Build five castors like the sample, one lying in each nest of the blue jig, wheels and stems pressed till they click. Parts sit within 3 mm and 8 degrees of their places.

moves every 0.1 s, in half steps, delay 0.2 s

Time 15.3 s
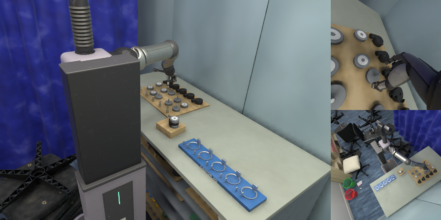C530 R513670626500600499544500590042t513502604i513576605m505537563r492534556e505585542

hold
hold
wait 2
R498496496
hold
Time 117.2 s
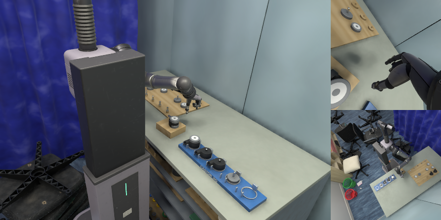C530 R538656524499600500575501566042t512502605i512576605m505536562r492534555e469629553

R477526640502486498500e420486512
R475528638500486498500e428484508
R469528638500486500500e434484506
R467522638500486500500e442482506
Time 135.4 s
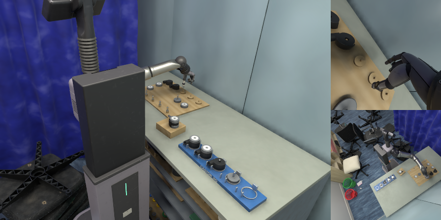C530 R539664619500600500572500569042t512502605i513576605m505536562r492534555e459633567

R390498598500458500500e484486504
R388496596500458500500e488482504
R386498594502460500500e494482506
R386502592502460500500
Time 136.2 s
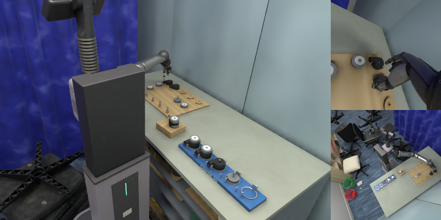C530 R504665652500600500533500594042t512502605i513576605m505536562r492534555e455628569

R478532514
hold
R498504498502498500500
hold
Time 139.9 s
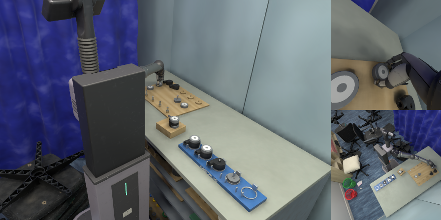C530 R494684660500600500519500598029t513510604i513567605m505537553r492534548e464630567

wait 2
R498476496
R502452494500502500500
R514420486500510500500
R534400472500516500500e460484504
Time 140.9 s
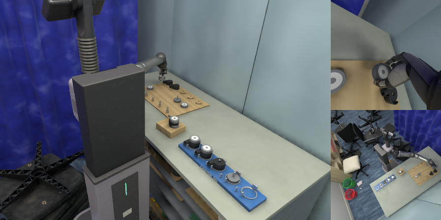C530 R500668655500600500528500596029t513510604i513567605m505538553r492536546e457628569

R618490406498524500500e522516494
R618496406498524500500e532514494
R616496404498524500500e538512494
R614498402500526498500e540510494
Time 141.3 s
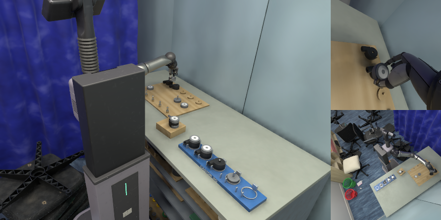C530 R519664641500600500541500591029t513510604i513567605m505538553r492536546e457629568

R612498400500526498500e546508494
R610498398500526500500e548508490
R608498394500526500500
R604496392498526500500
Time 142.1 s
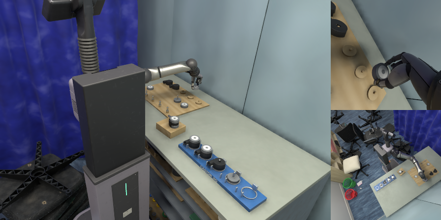C530 R555664608499600500565501576029t513510604i513567605m505538553r492536546e471631566

R578498372500528498500
R572498368500528500500
R564498366498530500500
R555498362498530500500t502518497r500501500
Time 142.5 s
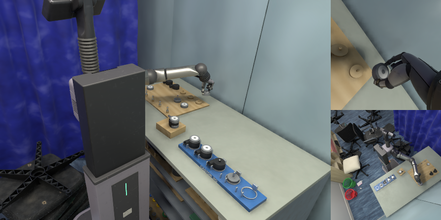C530 R569664588500600500576500565029t513510604i513567605m505538553r492536546e479631563

R545498358498530500500e542496480
R537498356500530500500
R527498354500528500500
R521498352498528500500
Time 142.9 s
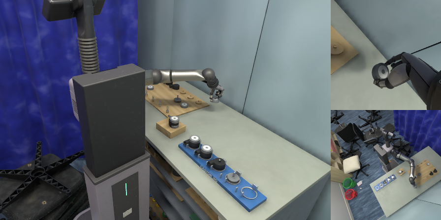C530 R579665566499600500586501551029t513510604i513567605m505538553r492536546e486629561

R511498350498528500500
R503498350498528500500
R495498350500528500500
R487498352500528500500
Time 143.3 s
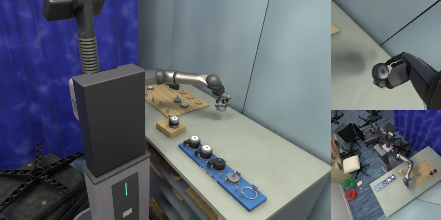C530 R583665542499600500593501537029t513510604i513567605m505538553r492537546e493627558

R481498352498528500500
R475498352498528500500
R471498352498526500500
R467498352500526500500
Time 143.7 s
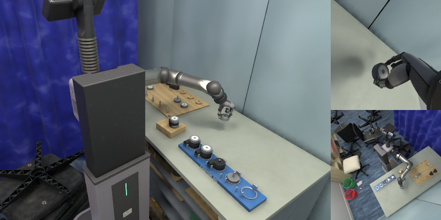C530 R582665518499600500598501522029t513510604i513567605m505538553r492537546e499624554

R463498354500526500500
R459498356498526502500
R455498358498524502500
R453498358498524502500
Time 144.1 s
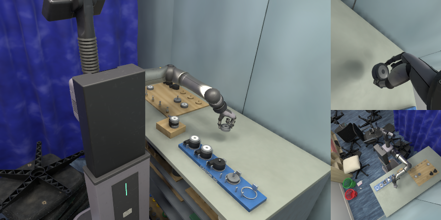C530 R577665493499600500600501508029t513510604i513567605m505538553r492537546e507618547

R453498358500524500500
R451500358500524500500
R451500360500524500500
R452504368498522500500
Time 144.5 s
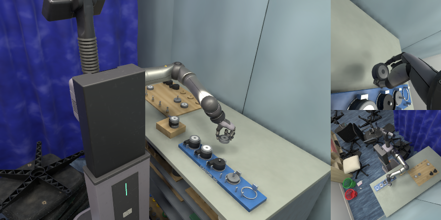C530 R570665470499600500600501494029t513510604i513567605m505538553r492537546e516610537

R462512396498518500500
R472520432498512500500
R484518464
hold
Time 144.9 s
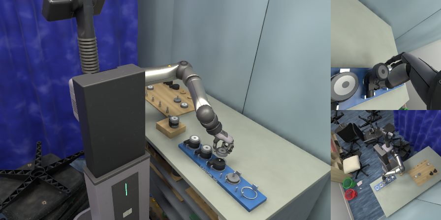C530 R564666450499600500598501482029t513510604i513567605m505538553r492537546e522603521

hold
hold
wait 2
R498498502
R498498504
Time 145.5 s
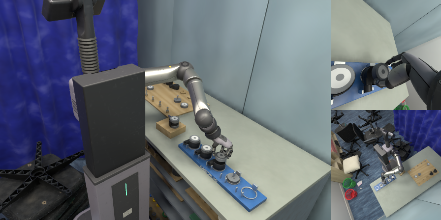C530 R563668447498600499598501481029t513510604i513567605m505538553r492537546e523603517

hold
hold
R496498502
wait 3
R498502500
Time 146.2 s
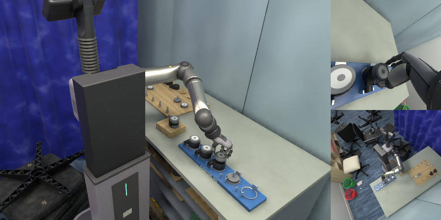C530 R563668447498600499598501481029t513510604i513567605m505538553r492537546e523603518

R498508500
R496518500
R496524500
R496522502
R498516502
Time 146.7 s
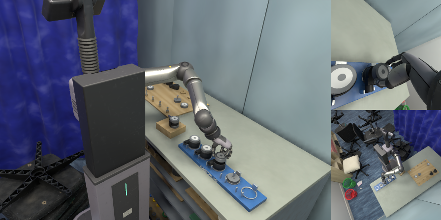C530 R563669447498600499598501481029t513510604i513567605m505538553r492537546e523603518

R498510500
hold
hold
hold
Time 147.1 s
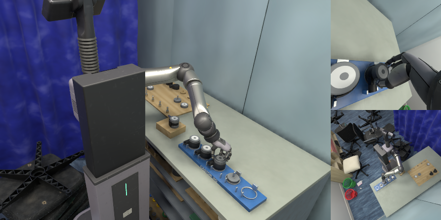C530 R562673448498600499598501481029t513510604i513567605m505538553r492537546e523604517

Rt500514499i501486498
R498500500t500505500i500495500
R498498500t500499500i500501500
R498494500t500498500i500502500
R496476500t500497500i500503500
R496456508t500499500i500501500
R492448542498492500500t500495500i500505500m500500501r500500501
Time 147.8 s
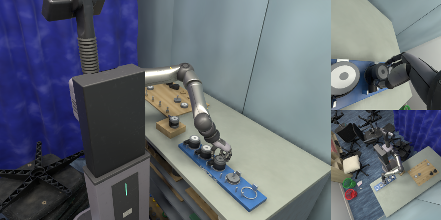C530 R563673447498600499598501481033t513508605i513569605m505538553r492537546e523604517

R488452584496482500500t500493500i500509500m500499505r500499504
R484468620496476500500m500498506r500497505
R481482640496472500500m500499506r500498505
R481492646496472500500m500500505r500499505
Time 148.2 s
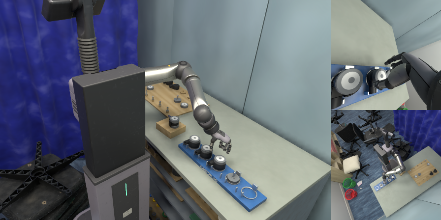C530 R562665455499600498599501486041t513503605i513575606m505537555r492536549e521604524

R479496648496470500500r500500504
R479498648496470500500
R479498648496470500500m500500501
R477500650496470500500t499500500m500500501
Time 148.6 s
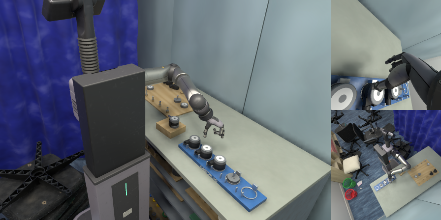C530 R559664478499600495600501502045t513500605i513578605m505536561r492534554e511615544

R477500650496470500500
R477500650496470498500
R477498650496470498500
R475498650496470498500
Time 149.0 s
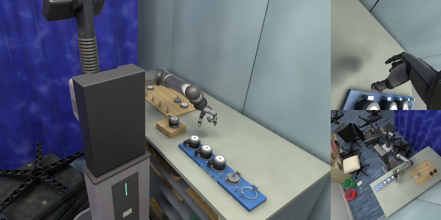C530 R555664502500600492598501518045t513500605i513578605m505536562r492534555e493628557

R475498648496470498500
R473498648498472498500
R473500648498472498500e404520512
R471498648498472498500e414518506
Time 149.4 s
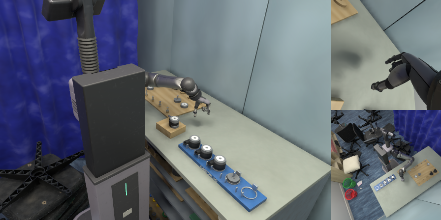C530 R552664527503599489594501534045t512500605i513578605m505536562r492534555e474635564

R471498648496470498500e422514502
R471498646496470496500e432508500
R469498646496470496500e442504498
R469500646498470496500e452506496
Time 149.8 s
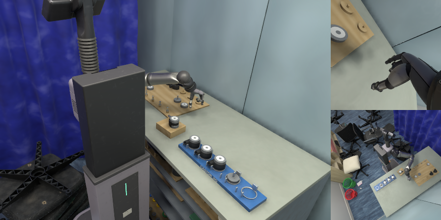C530 R547664551506599488587501549045t512500605i513578605m505536562r492534555e459637565

R467498646498470496500
R467498646498470496500
R467498646498470496500
R465498644498472496500e488494502
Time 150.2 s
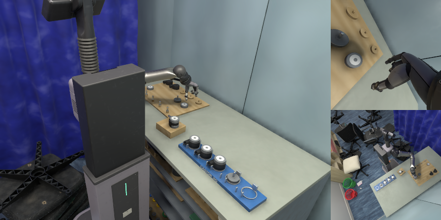C530 R542664575510599487578501563045t512500605i513578605m505536562r492534555e450638565

R465498644498472496500e498496502
R463498644498472496500e506492504
R465498642498470496500e516488506
R463498642498470496500e524484508
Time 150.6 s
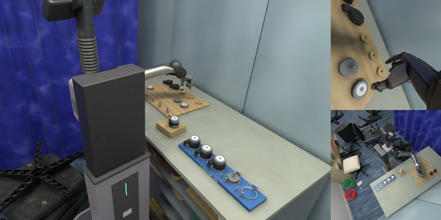C530 R537664599514598487567500574045t512500605i513578605m505536562r492534555e447637565

R463498642498470496500
R463500642498470494500
R463502642500470494500
R465514636500472494500
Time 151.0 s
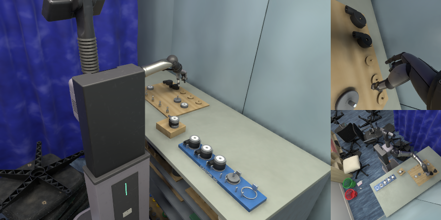C530 R531664622518597487554501584045t512500605i513578605m505536562r492534555e450635566

R466528624500474496500
R476544588500478498500
R486548550502484498500
R494536520
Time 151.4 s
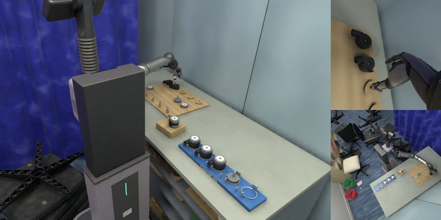C530 R525667644523597489540501592045t512500605i513578605m505536562r492534555e460629568

hold
hold
hold
hold
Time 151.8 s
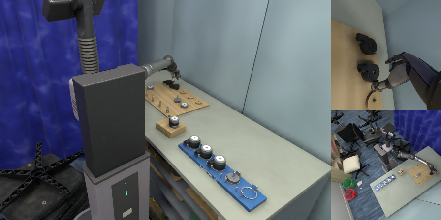C530 R524673649524597491535500594045t512500605i513578605m505536562r492534555e467629567

hold
hold
R500498494
hold
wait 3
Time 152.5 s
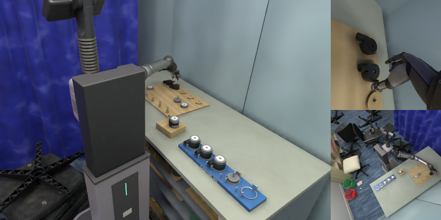C530 R524673649524597491535500594045t512500605i513578605m505536562r492534555e466629567

R500506498
R500518496
R502532496
R500542496t500502500i499498500
R500540498t500505501i500495501
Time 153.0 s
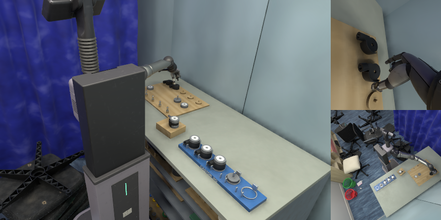C530 R524674649524597491535500594045t512500605i513578605m505536562r492534555e466629567

R498532498t500502500i500498500
R498520498t500506500i500494500m500500499
Rt501513500i501487500m500500497r500500498
Rt500498500i500501500m500500501r500500501
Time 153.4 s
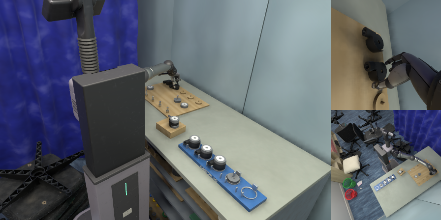C530 R524681648524597491535500594040t513503605i513575606m505536562r492534555e468632566

Rt500497500i500502500m500500501
Rt500504499i500494499m500500501r500500501
Rt501515499i501484498m500500498r500500497
Rt501522497i501478496m500500497r500500497
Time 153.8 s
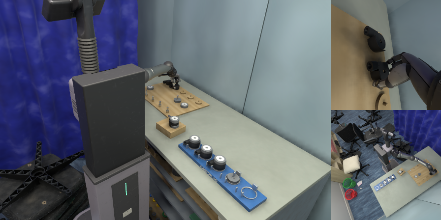C530 R524682648524597491535500594037t513505605i513573606m505536562r492534555e469632566

Ri502481497
Rt501523496i502478496m500500497r500500498
Rt501523496r500500498
Rm500500497r500500498
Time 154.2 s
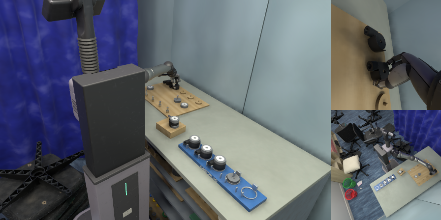C530 R524682648524597491535500594032t513508605i512568605m505536560r492534553e469632566

Rr500500498
hold
Rm500500498r500500498
R500486498
R500468498
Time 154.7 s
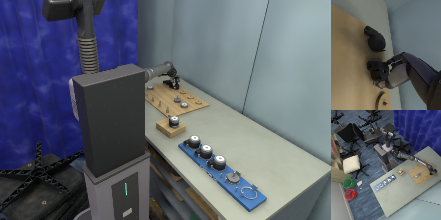C530 R524682648524597491535500594031t513509604i513568605m505536556r492534550e469632566

R500442498m500501498r500501498
R498412496e484476510
R498402496
R498412496
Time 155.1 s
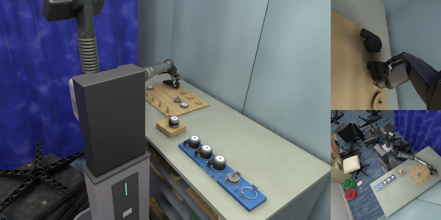C530 R524677649525597491535500594032t513509604i513568605m505537554r492535548e468631567

R498438498
hold
R500484498
hold
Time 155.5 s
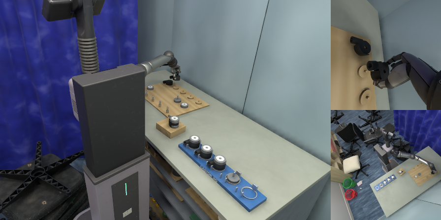C530 R524664648524597491535499594032t513509604i513568605m505537553r492535547e465626568

hold
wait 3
B499501496
B497505485
B494510469
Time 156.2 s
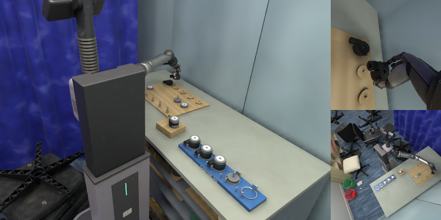C530 R524663648524597491535500594032t513509604i513568605m505537553r492535547e465625568

B492515453
B490519441
B489522433
B488523430
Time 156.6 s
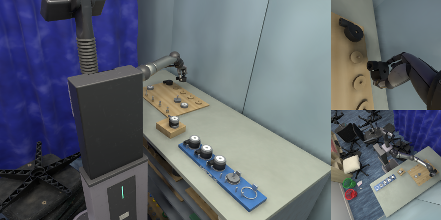C530 R538663637524597489543500590032t513509604i513568605m505537553r492535547e472625562

B488522431
B489520436
B491517446
B493513459
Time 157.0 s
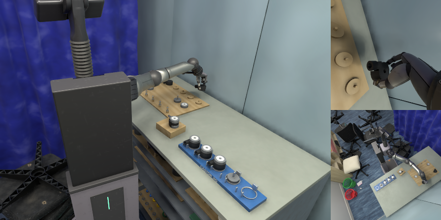C530 R567663603521597485560500580032t513509604i513568605m505537553r492535547e487625543

B496508475
hold
hold
hold
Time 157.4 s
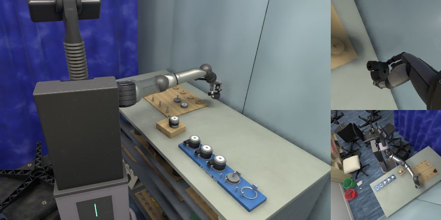C530 R581663578519597483570499572032t513509604i513568605m505537553r492535547e495625529

hold
hold
R496496478
R496498454
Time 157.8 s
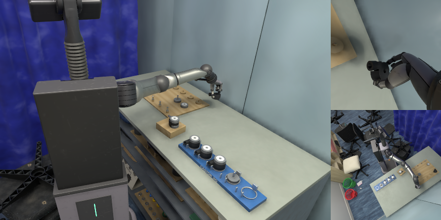C530 R581663579519597482570500572032t513509604i513568605m505537553r492535547e495625529

R494498416500496500500t500522497r500501500
R492498386500492500500
R489498364500490500500e460534510
R487498356500488500500e472530504
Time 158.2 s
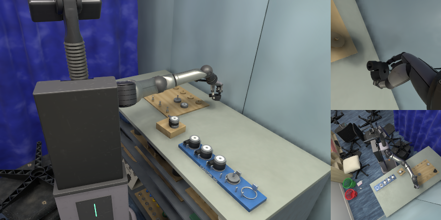C530 R581663573519597483569499572032t513509604i513568605m505537553r492535547e491628531

R487498352500488500500e488526498
R489496350500486500500e500520492
R489498350500486502500e514514488
R489496350500486502500e528512482
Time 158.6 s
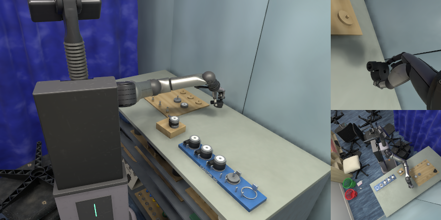C530 R580663551520597484565499576032t512508605i513568605m505537553r492536547e485633532

R489498352498488502500
R487498352498488500500
R487498352498486500500
R489498352500486500500e560500462
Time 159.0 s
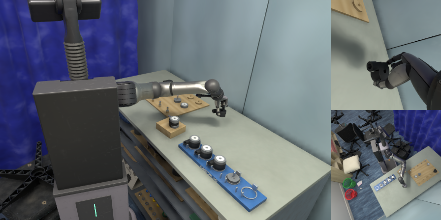C530 R579663527521597486558499581032t512508605i513568605m505537553r492536547e488635530

R489498352500486500500e566500454
R489496352500488502500e572496446
R489496354500488502500e576490438
R487496354500488502500
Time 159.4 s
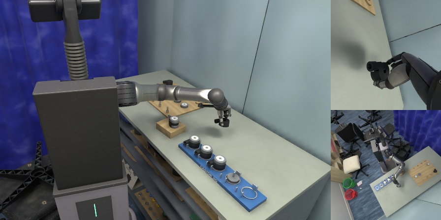C530 R577663503522597487552499585032t512508605i513568605m505537553r492536547e497635525

R487498354500486500500
R487498354500486500500
R489498354500486500500
R489498354500488500500
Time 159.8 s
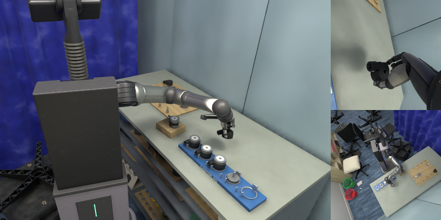C530 R576663479522597489546500589032t512508605i513568605m505537553r492536547e509633514

R489496354500488502500t502523497
R487498356500488500500
R487502360498486500500
R490508368498486500500
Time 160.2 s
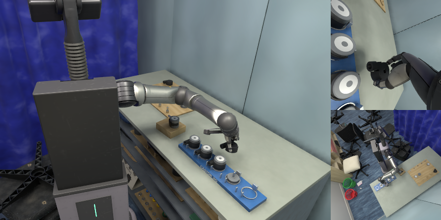C530 R575663455522597491539499592032t512508605i513568605m505537553r492536547e522625499

R492520400
R494528436498494500500
R494524470
R496514490
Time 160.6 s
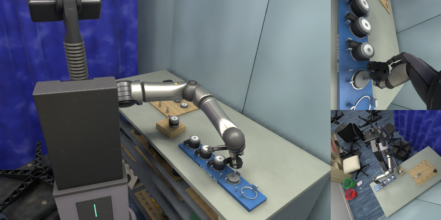C530 R574665433523597493532499595032t512508605i513568605m505537553r492536547e528609478

hold
hold
hold
hold
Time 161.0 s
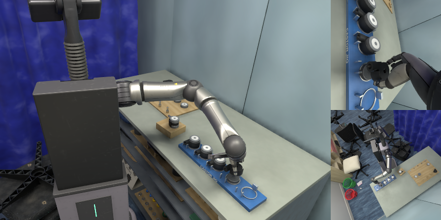C530 R574668429523597493531500595032t512508605i513568605m505537553r492536547e529606473

hold
R498498504
R498498506t503522496
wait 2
R496496502
hold
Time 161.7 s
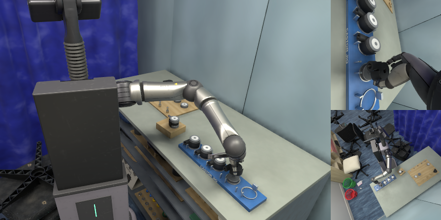C530 R574669430522597493531500595032t513509605i513568605m505537553r492536547e529607474

hold
R498504500500498500500
R496510498
R496522498
R496532498
